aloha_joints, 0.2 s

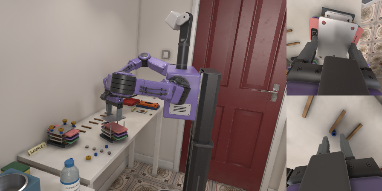R joints 111 36 52 98 -54 -74 43, 515 -173 53, 0 0 -100, 51 -86 0, 29. L joints 107 44 74 122 -53 -96 -22, 404 118 128, 0 0 -100, -81 58 0, 79. Torso joints 739. Base. Camera 123 1192 566, 11 -96 -27, -99 -13 6
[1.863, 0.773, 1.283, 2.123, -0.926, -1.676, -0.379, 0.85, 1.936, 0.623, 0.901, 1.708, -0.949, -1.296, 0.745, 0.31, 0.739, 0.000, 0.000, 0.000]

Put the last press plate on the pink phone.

[1.851, 0.775, 1.271, 2.135, -0.948, -1.663, -0.375, 0.74, 1.936, 0.623, 0.901, 1.708, -0.950, -1.296, 0.745, 0.31, 0.739, 0.000, 0.000, 0.000]
